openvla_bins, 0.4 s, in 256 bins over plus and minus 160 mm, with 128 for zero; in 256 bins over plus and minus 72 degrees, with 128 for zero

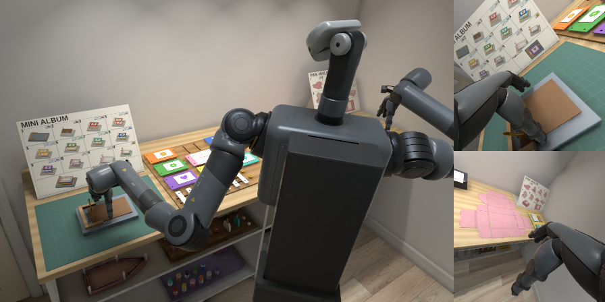R 617 -121 1245, -7 85 52, 21 -50 84, 96, tips 17 -13 122, 29 106 123, 6 107 125, -18 107 121. L -436 192 1154, -7 84 54, 51 49 -70, 96, tips 16 12 122, 29 -106 124, 6 -106 125, -13 -40 66. Base. Camera 847, 7 -85 -52

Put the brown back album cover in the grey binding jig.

128 128 128 128 128 128 255 128 128 128 128 128 128 128 128 128 128 128 128 133 109 166 127 126 127 255 128 128 128 128 128 128 128 128 128 128 128 128 128 128 128
